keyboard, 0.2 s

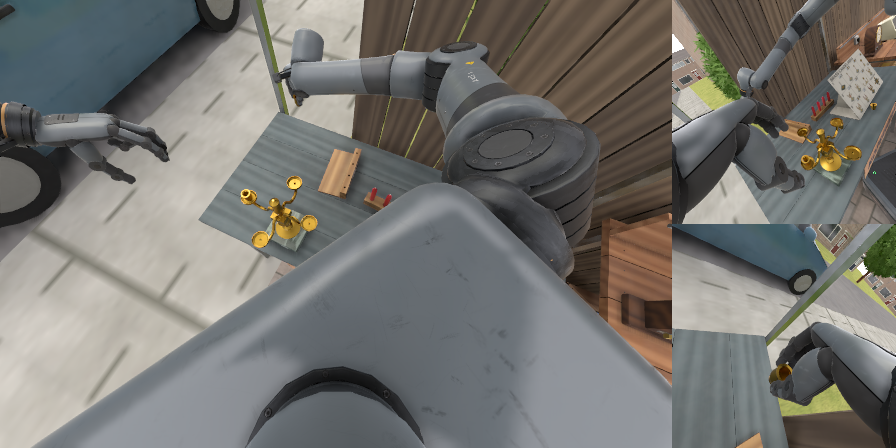R -129 546 669, 0 100 0, -44 0 90, 20, tips 17 27 124, 25 64 124, 6 63 124, -14 43 56. L -396 386 280, 30 95 -10, -80 20 -57, 67, tips 17 -5 124, 27 -88 125, 6 -88 125, -13 -41 67. Base. Head -35 69. Camera 832, 0 93 36, 100 0 0

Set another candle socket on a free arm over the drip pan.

R> r19 s10 q6 x15
